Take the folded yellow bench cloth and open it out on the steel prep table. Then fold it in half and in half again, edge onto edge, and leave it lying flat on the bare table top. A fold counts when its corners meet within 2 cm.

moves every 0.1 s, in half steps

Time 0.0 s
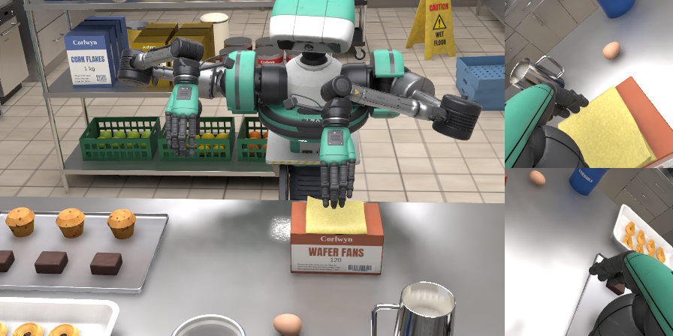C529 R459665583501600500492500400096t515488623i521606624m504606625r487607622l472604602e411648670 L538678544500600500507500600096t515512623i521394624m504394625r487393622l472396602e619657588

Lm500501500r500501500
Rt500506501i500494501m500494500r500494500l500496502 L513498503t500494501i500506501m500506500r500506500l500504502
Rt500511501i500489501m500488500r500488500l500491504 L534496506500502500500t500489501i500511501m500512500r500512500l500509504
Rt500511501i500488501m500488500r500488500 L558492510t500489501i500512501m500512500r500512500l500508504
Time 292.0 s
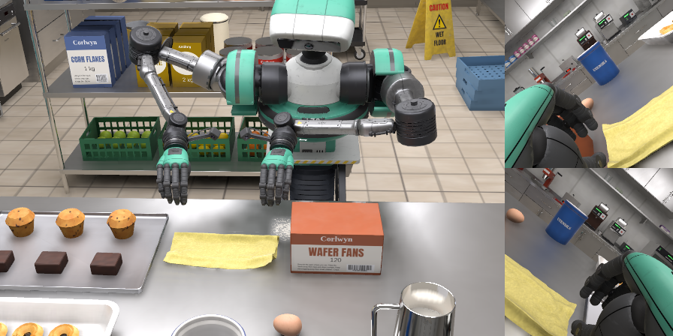C529 R451696567504583444505444417026t515526624i521568626m504567625r487567621l472570609e416639686 L504697563490583445514556582026t515474624i521432625m504433626r487432622l473430609e593658584

Re493542514
R502500500e493542512
Re494542510
Re496540509
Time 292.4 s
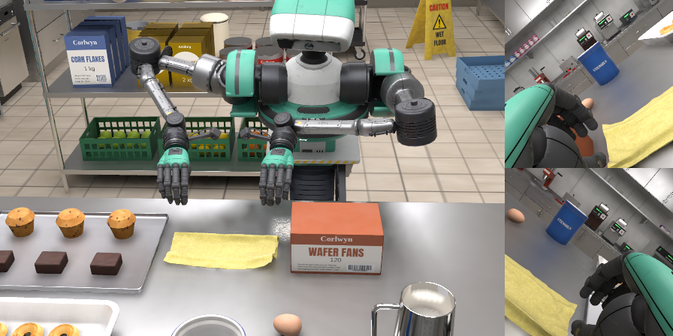C529 R451696567504583444504444417026t515526624i521568626m504567625r487567621l472570609e415648689 L504696563490583445514556582026t515474624i521432625m504433626r487432622l473430609e593658584

R500498500500498502500e497542511
R500498500e499542511
Re500542508
Re500540508
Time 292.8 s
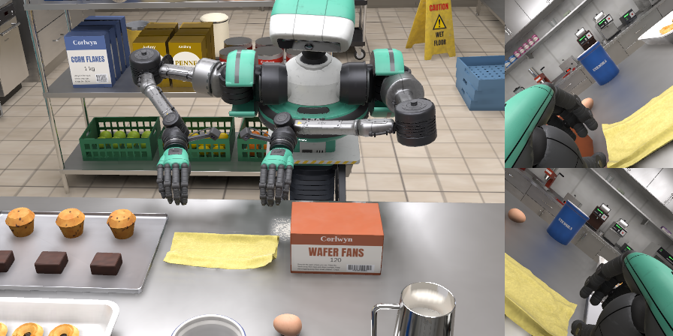C529 R451696567504583444505444417026t515526624i521568626m504567625r487567621l472570609e415657691 L504697563490583445514556582026t515474624i521432625m504433626r487432622l473430609e593658584

Re500542510
Re503542503
Re503548505
Re505548505 Le498500500
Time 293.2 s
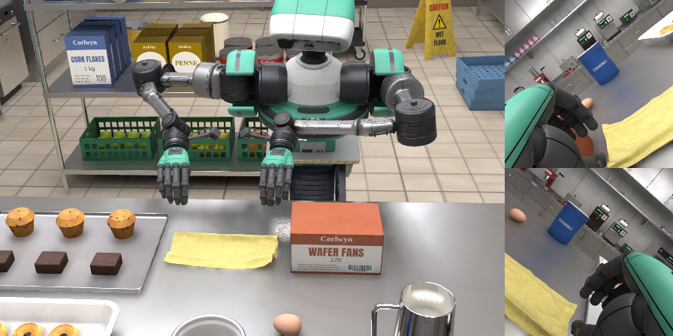C529 R451696567504583444505444417026t515526624i521568626m504567625r487567621l472570609e415666692 L504697563490583445514556582026t515474624i521432625m504433626r487432622l473430609e593658584

hold
hold
hold
R502498491507500502500 L498498492508502498500
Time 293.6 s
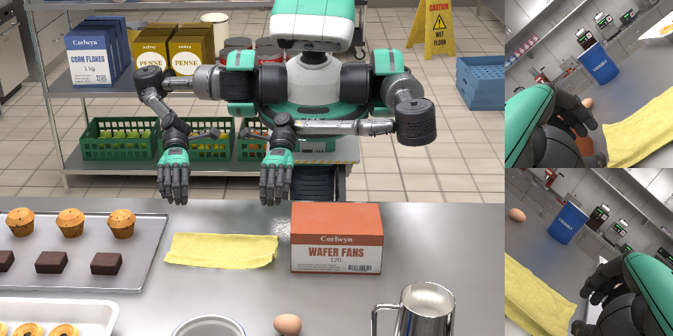C529 R451696567504583444505444417026t515526624i521568626m504567625r487567621l472570609e416670693 L504697563490583445514556582026t515474624i521432625m504433626r487432622l473430609e593658584

R502498481517502502500 L496498483516502496500
R503498468525502502500 L493498473525502494500
R503498462532500503500 L490498469531504492500e508494500
R504500466534500504500 L488498470533506494500e506494501
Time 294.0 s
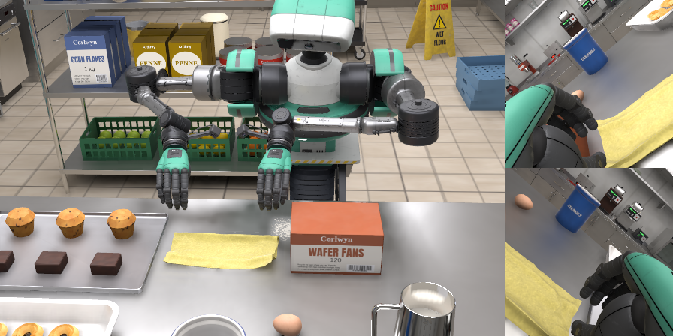C529 R451697562503591459506459409026t515526624i521568626m504567625r487567621l472570609e411665680 L503697559493591460518541590026t515474624i521432625m504433626r487432622l473430609e595658584

R505502472536500504500 L489502474533504494500e502498500
R506506482536500504500 L493506481533504492500
R504508491534498504500 L493508489533506492500
R503512497534498504500 L494510493533506492500
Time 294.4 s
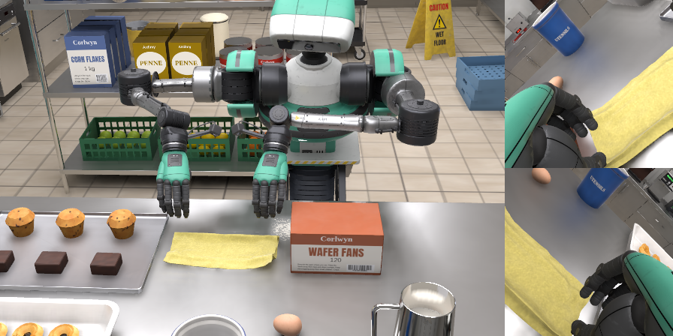C529 R452698559501599485507485401026t515526624i521568626m504567625r487567621l472570609e410661665 L501698555497599484523516596026t515474624i521432625m504433626r487432622l473430609e594658584

R502514500534498504500 L495514497533504492500
R502518501534498504500 L497516497533504492500
R503518503533498502500 L497516497531506492500
R503514503527498502500 L497514497525504494500
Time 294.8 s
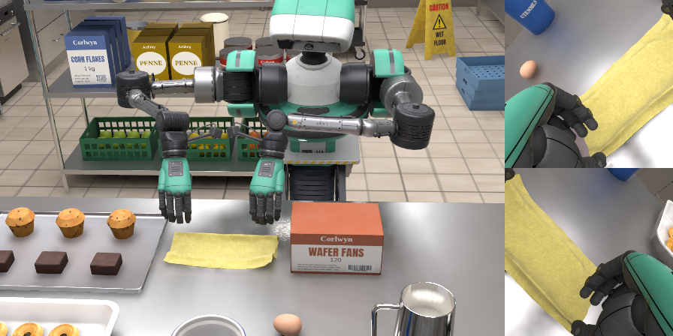C529 R453702560499599510509510401026t515526624i521568626m504567625r487567621l472570609e411658654 L501702556503600509527490596026t515474624i521432625m504433626r487432622l473430609e591660584

R502508501519498503500 L498510499519502495500
R500504502511500501500 L498504500510502498500
hold
L500500502
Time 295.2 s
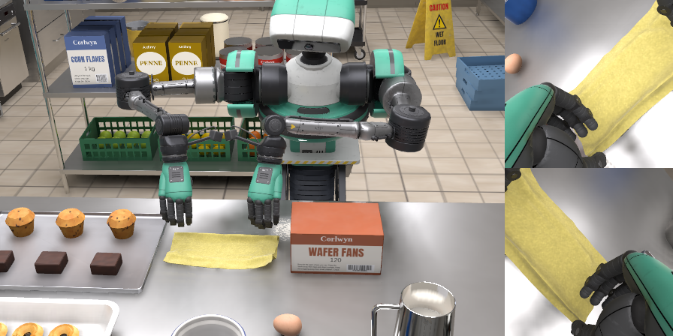C529 R453703561498598519509520402026t515526624i521568626m504567625r487567621l472570609e412657649 L500703556506598518528481594026t515474624i521432625m504433626r487432622l473430609e589661584

R500498500
hold
hold
hold
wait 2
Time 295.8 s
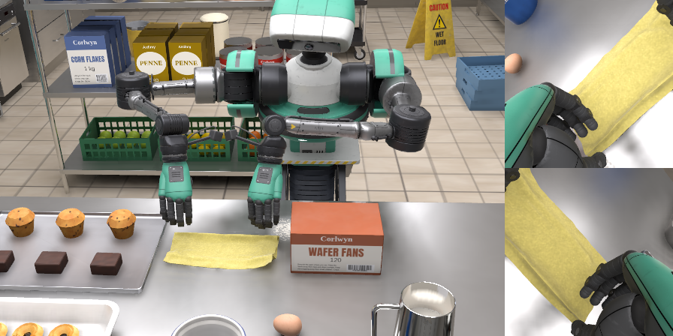C529 R453703561498598519509519402026t515526624i521568626m504567625r487567621l472570609e412657649 L500703556506598518528481594026t515474624i521432625m504433626r487432622l473430609e589661584

R500518516500498500500 L505518505502492500500
R497538530500496500500 L510536508502484500500e504510501
R497544523500496500500 L508544508500480500500e504512501
R499540511 L503538503500482500500
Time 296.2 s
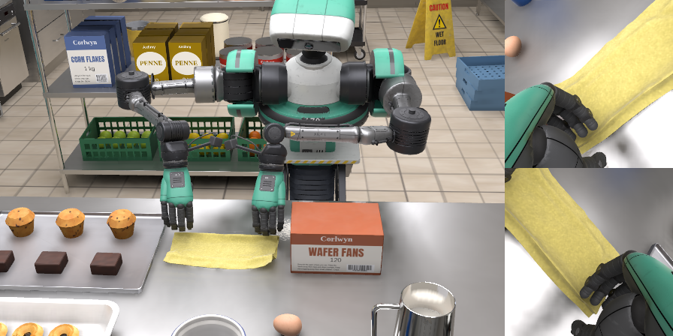C529 R453710565498598519512519403026t515526624i521568626m504567625r487567621l472570609e411659653 L502711557504598519517481597026t515474624i521432625m504433626r487432622l473430609e589663584

R500532502 L500532502500488500500
R500520498 L500520498
R502512500 L500512500500500500500
R500508502 L500506502
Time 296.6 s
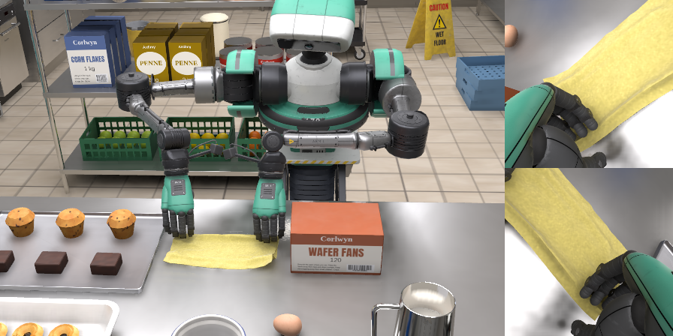C529 R453715565498598519511519403026t515526624i521568626m504567625r487567621l472570609e411660654 L501715557503598519514481597026t515474624i521432625m504433626r487432622l473430609e589666584

hold
L500500500
R503498503500506500500 L501498494500506500500
R506498507500512500500 L503498487500512500500
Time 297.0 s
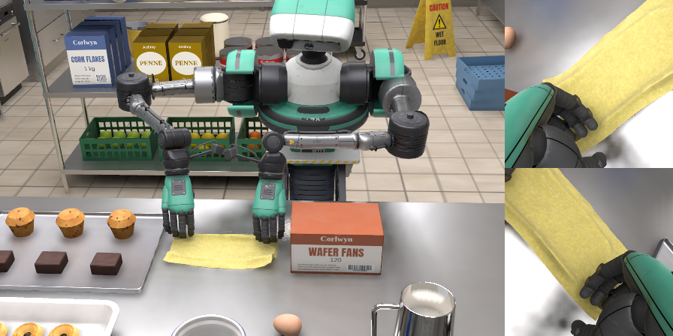C529 R453715565498598519509519402026t515526624i521568626m504567625r487567621l472570609e411660654 L502715556504598519517481597026t515474624i521432625m504433626r487432622l473430609e589666584

R509498512498518500500 L503498481500518500500
R512498516498522500500 L503498477500522502500
R512498516500524500500 L501498477500524502500
R512498514500522500500 L499498478500522500500
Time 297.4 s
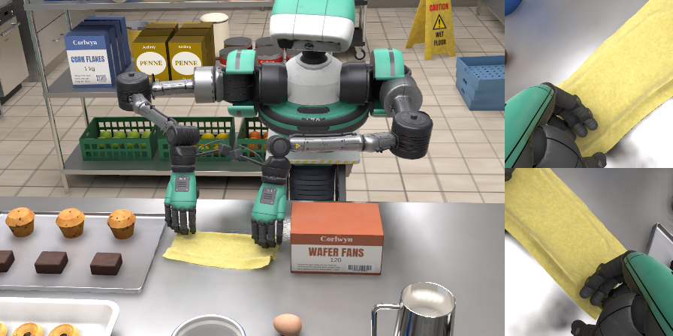C529 R456715568501598519493519402026t515526624i521568626m504567625r487567621l472570609e411660655 L502715552506598519532480593026t515474624i521432625m504433626r487432622l473430609e591666584

R509498510500518500500 L498500484500518500500
R506500507500512500500 L498500490498512500500
R503500503
hold
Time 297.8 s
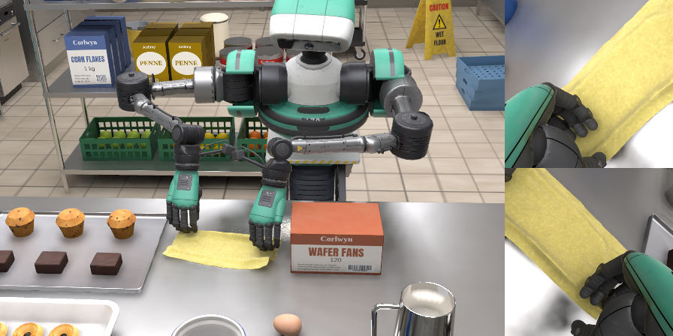C529 R457715569503598518486519403026t515526624i521568626m504567625r487567621l472570609e411660655 L502715550508598517539481590026t515474624i521432625m504433626r487432622l473430609e591667584

hold
hold
L500490500
L501482504
L503484522
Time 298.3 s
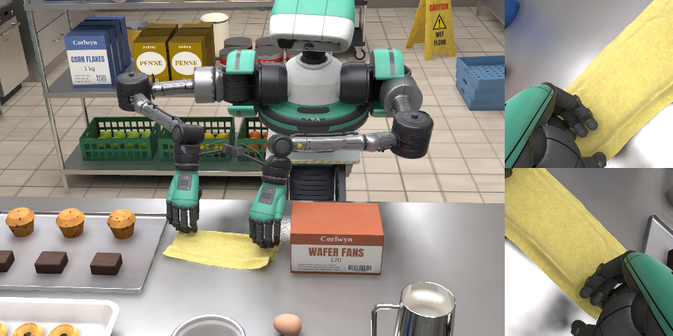C529 R457715569503598518486519403026t515526624i521568626m504567625r487567621l472570609e411660655 L502712550507598517539481590026t515474624i521432625m504433626r487432622l473430609e591666584

L508492539e514492499
L509500543e516494500
L508508539502500500500
R500502500 L506514523
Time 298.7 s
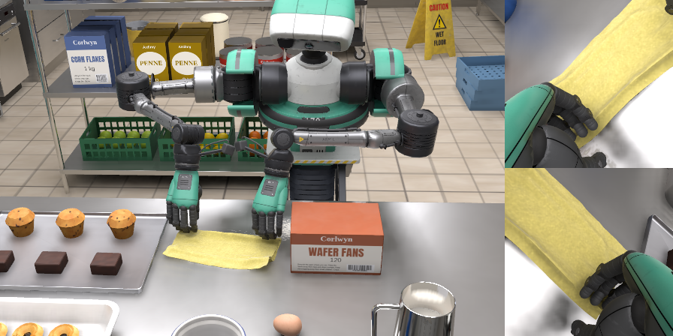C529 R457715569503598518486519403026t515526624i521568626m504567625r487567621l472570609e411660655 L503713559508598518539481590026t515474624i521432625m504433626r487432622l473430609e594665584

R500506500 L502516508
R500506500 L500512500
L500510500
R500504502
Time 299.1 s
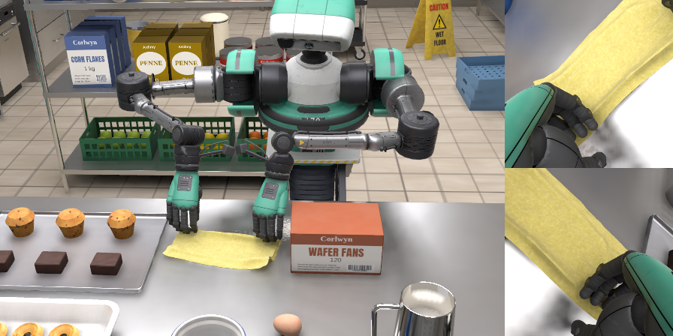C529 R457715569502598518486518403026t515526624i521567625m504567625r487567621l472570609e411660655 L504715559508598518539481590026t515474624i521433625m504433625r487432622l473430609e594667584

hold
L500504500
hold
Li500500501
hold
L500500502i500499501m500499500
Ri500502500 L507484502
L513464503500502500500
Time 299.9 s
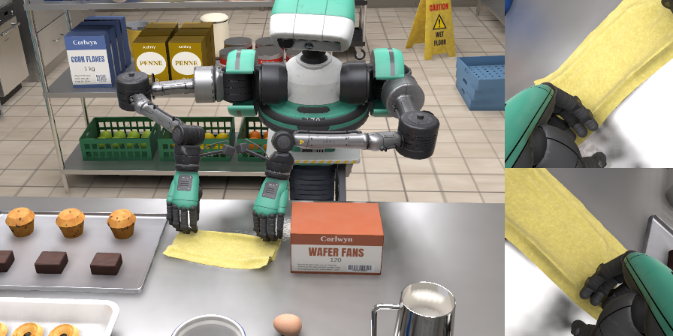C529 R457715569502598518486518403026t515526624i521566625m504567625r487567621l472570609e411660655 L504714559508598518539481590026t515474624i521433626m504433625r487432622l473430609e595666584

Rm500501500 L523440511495504503500
R500502502 L531424519489506507500
R500488502 L537418524485508508500e550462504
R504472501i499503501e499492496 L539420523483510506500
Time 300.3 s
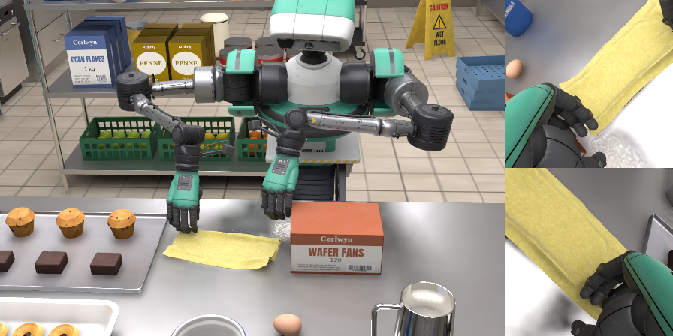C529 R457715569503598518486519403027t515526624i521568625m504568625r487567621l472570609e411660655 L510700563504599510543489590026t515474624i521432626m504432625r487432622l473430609e604660585

R524468496i500500501e503486481 L544422520483512506500
R548472492i500499500e509482461 L553426516485512508500i500500499
R564486491502502501500 L565438507490516509500
R569494487 L574448498492522508500
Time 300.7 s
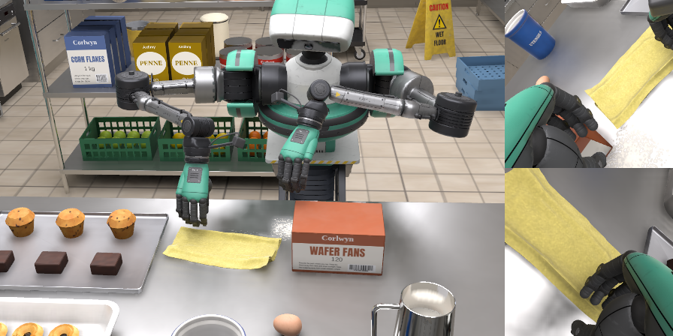C529 R465709568503598519485519403027t515526624i521568625m504568625r487567621l472570609e412657648 L521684565499600499552502585026t515474624i521433625m504432625r487432622l473430609e618655589

R569498487 L578456491493522506500
R567500490 L582460488493522506500
R566506492500502498500 L582462488493522506500
R560512492 L580464489491520506500
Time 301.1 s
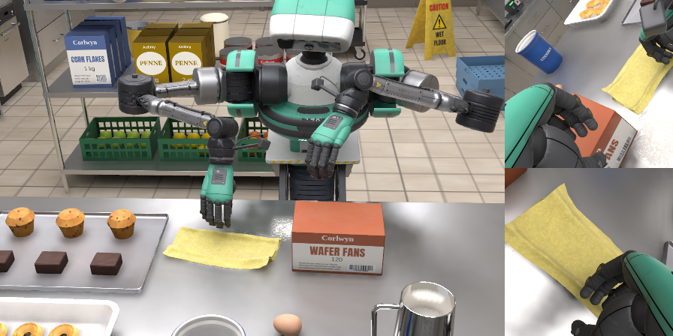C529 R480710566503598520484520403027t515526624i521567625m504568625r487567621l472570609e417655635 L538675563493600493565509575026t515474624i521433625m504432625r487432622l473430609e637657598

R536520495 L566470490493516506500
R514528499 L546480493497512503500
R500526500e505498495 L522488497
R498516500e500498500 L506496499500502500500
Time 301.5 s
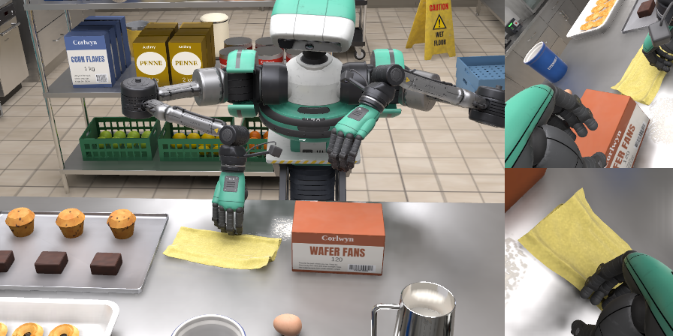C529 R485715565503598520484520403027t515526624i521567625m504568625r487567621l472570609e419655631 L548671562490599490571514569026t515474624i521433625m504432625r487432622l473430609e646659606

R498508500500500500500
hold
hold
hold
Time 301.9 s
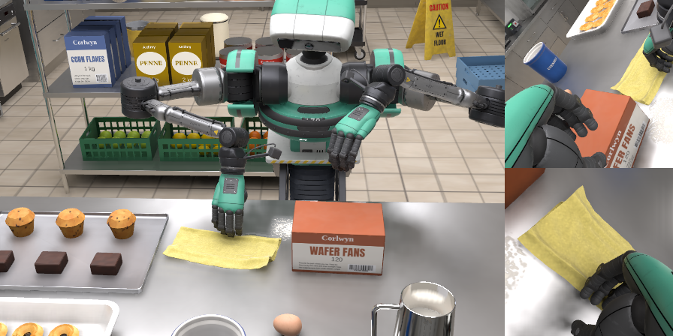C529 R485715565503598519484519403026t515526624i521567625m504568625r487567621l472570609e419655631 L548671561490599491572514568026t515474624i521433625m504432625r487432622l473430609e646659606

Rm500499500
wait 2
R500486500t500505500i500496500m500495500r500496500l500495500
R500470500
R502462491494494499500t500505500i500496500m500495500r500496500l500495500
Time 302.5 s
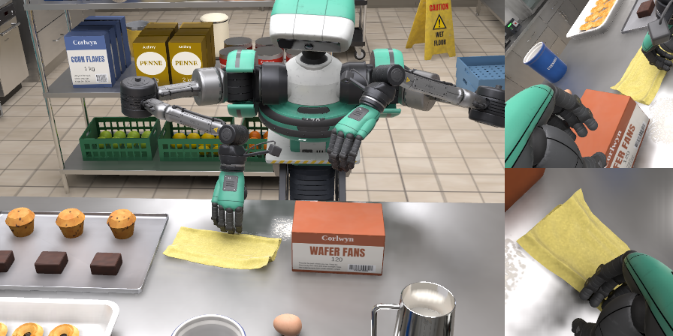C529 R485713565503598519484520403020t515530624i521564625m504563625r487565621l472566609e419655631 L548671561490599491572514568026t515474624i521433625m504432625r487432622l473430609e646659606

R504468484489486497500t500504500i500496500m500495500r500495500l500495500
R508480482483478496500t500504500i500496500m500495500l500495500
R509490479478474495500t500504500i500496500m500495500r500495500l500495500
R509496477478474495500t500504500i500495500m500495500r500495500l500495500
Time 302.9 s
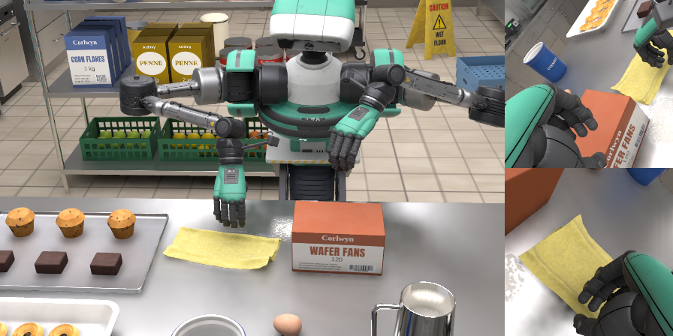C529 R486708560504600508499508400010t515534624i521560625m504558625r487560621l472561609e417655634 L548671561490599491572514568026t515474624i521433625m504432625r487432622l473430609e646659606

R510496475478474493500t500504500i500495500m500495500r500495500l500495500
R510496475476474494500t500505500i500495500m500495500r500495500l500495500
R508496475476474494500t500505500i500495500m500496500r500495500l501495500
R508498475478474495500t500505500i500495500m500497500
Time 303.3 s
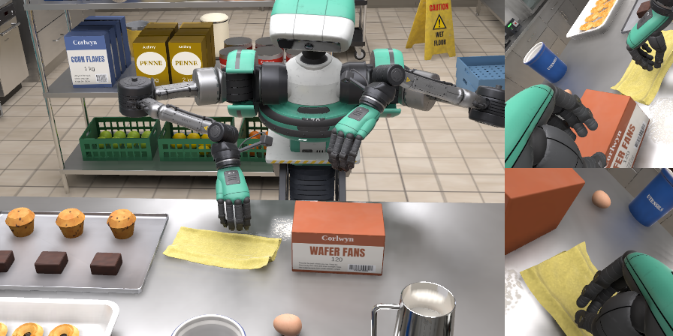C529 R488707554508599492518491402000t515539625i521554625m504552625r487554622l472555609e416658638 L548671561490599491572514568026t515474624i521433625m504432625r487432622l473430609e646659606

R508496475478472495500t500502499i500498499
R508498475478472493500t500507498i500496499m500497499
R508498475476474494500t501511496i499494498
R508498475476474494500t501512496i499493498m500497499
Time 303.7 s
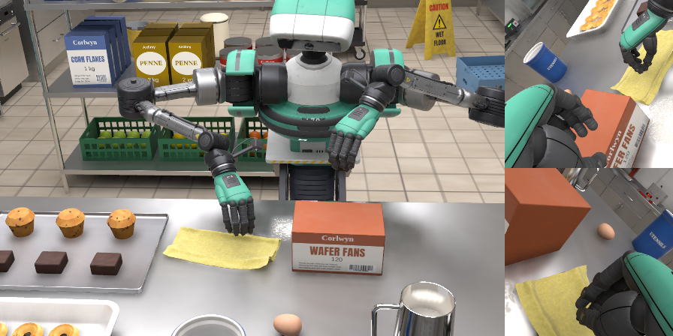C529 R490706548514596477536474411000t515543624i521552626m504550625r487551621l473553609e415660640 L548671561490599491572514568026t515474624i521433625m504432625r487432622l473430609e646659606

R508498475478474493500t500503499i500497499m500499500e497500505
R510506473480476495500 Le500492502
R512512472483482496500
R513520476491490496500
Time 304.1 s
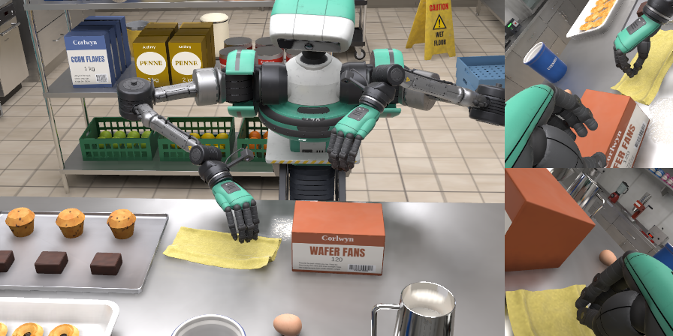C529 R493707542522591466549459423000t515542624i521552626m504550625r487551621l473553609e415660639 L548671561490599491572514568026t515474624i521433625m504432625r487432622l473430609e646658606

R512528483498496499500
R507524488
R503520497
R500512500
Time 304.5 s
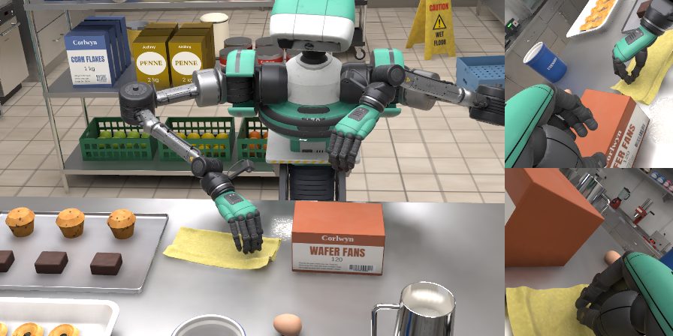C529 R494712539523591465550458424000t515542624i521552626m504549625r487551621l473553609e416662636 L548671561490599491572514568026t515474624i521433625m504432625r487432622l473430609e646658606

hold
hold
hold
R500502502
R500506502
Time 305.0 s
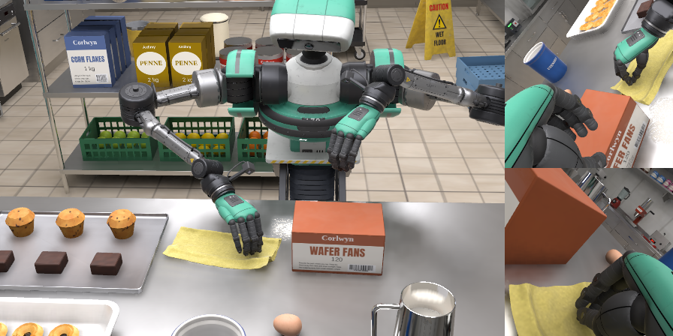C529 R494713539523591465550458424000t515542624i521552626m504549625r487551621l473553609e416662636 L548671561490599491572514568026t515474624i521433625m504432625r487432622l473430609e646658606

R500508500
R500508500
R500506500m500499499r500497500l500499500
R500506500t501508498i499495498m501498499r500495500l500496500
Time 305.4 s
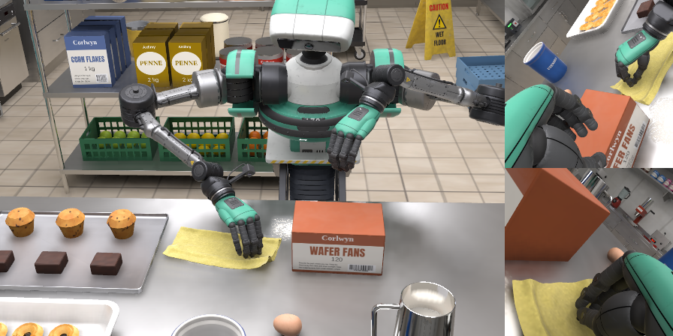C529 R494715539523591465550458424000t515542624i521552626m504549625r487551621l473553609e417663636 L548671561490599491572514568026t515474624i521433625m504432625r487432622l473430609e646658606

R500506500t501511496i499493497m501497498
R500506502
R500498500
hold
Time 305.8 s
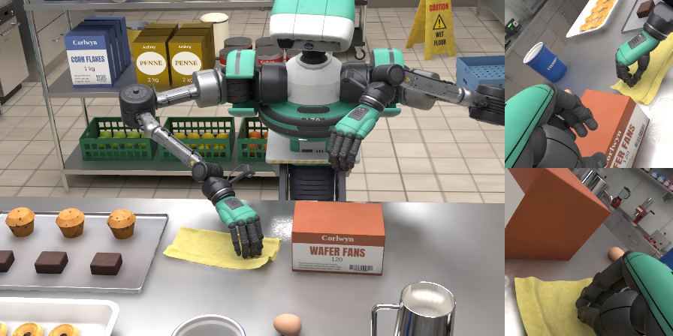C529 R494715539523591465550458424000t515544624i521552626m504549625r487547621l473549609e417663635 L548671562490599491572514568026t515474624i521433625m504432625r487432622l473430609e646658606

hold
hold
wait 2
R500500500t501508497i499494498r500501500l499501500
R500502500498500499500t501501499i500500499m499504500r500507501l499506500
